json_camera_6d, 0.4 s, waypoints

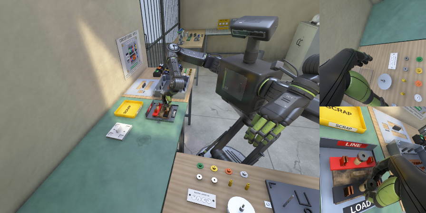R 54 -13 1062, 9 82 57, -56 -43 71, 23, tips 16 28 124, 24 65 125, 6 66 125, -10 40 63, -21 39 57. L 326 79 475, 9 81 58, 93 -27 25, 96, tips 15 12 123, 21 -106 124, 4 -106 125, -13 -107 122, -28 -104 102. Base. Camera 1537, -8 -81 -58
{"right": {"position": [0.054, -0.013, 1.062], "rotation": [-0.824, 0.384, -0.416, -0.558, -0.430, 0.709], "gripper": 0.023, "thumb": [0.016, 0.028, 0.124], "index": [0.024, 0.065, 0.125], "middle": [0.006, 0.066, 0.125], "ring": [-0.010, 0.040, 0.063], "little": [-0.021, 0.039, 0.057]}, "left": {"position": [0.326, 0.079, 0.475], "rotation": [-0.360, -0.517, 0.776, 0.929, -0.275, 0.247], "gripper": 0.096, "thumb": [0.015, 0.012, 0.123], "index": [0.021, -0.106, 0.124], "middle": [0.004, -0.106, 0.125], "ring": [-0.013, -0.107, 0.122], "little": [-0.028, -0.104, 0.102]}, "base": [0.000, 0.000, 0.000]}

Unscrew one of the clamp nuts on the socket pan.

{"right": {"position": [0.054, -0.015, 1.061], "rotation": [-0.142, 0.582, -0.801, -0.985, -0.007, 0.170], "gripper": 0.007, "thumb": [0.017, 0.043, 0.119], "index": [0.023, 0.054, 0.122], "middle": [0.006, 0.058, 0.122], "ring": [-0.010, 0.041, 0.059], "little": [-0.020, 0.040, 0.054]}, "left": {"position": [0.326, 0.078, 0.475], "rotation": [-0.360, -0.518, 0.776, 0.929, -0.275, 0.248], "gripper": 0.096, "thumb": [0.015, 0.012, 0.123], "index": [0.021, -0.106, 0.124], "middle": [0.004, -0.106, 0.125], "ring": [-0.013, -0.107, 0.122], "little": [-0.028, -0.104, 0.102]}, "base": [0.000, 0.000, 0.000]}
